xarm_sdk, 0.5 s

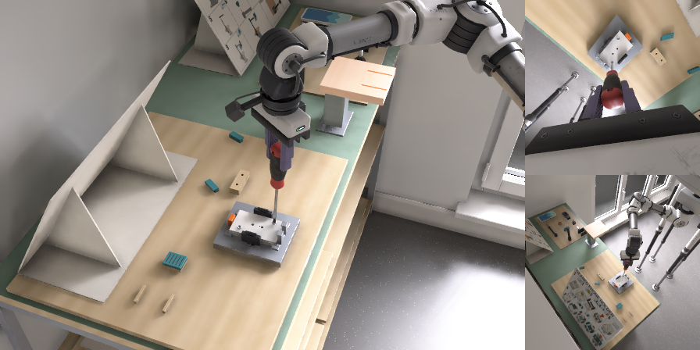R 764 16 1071, 0 1 -100, 83 -56 0, 31. Base. Camera 501 813 1841, 25 -67 -70, -94 -34 0
arm.set_servo_cartesian([763.9, 15.9, 1070.8, -179.9, -0.6, 56.0])
arm.set_gripper_position(238)
base.move(0.0, 0.0, 0.0)

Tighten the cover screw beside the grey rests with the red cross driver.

arm.set_servo_cartesian([761.4, 21.3, 1067.7, -179.5, -0.6, -13.6])
arm.set_gripper_position(165)
base.move(0.0, 0.1, 0.0)
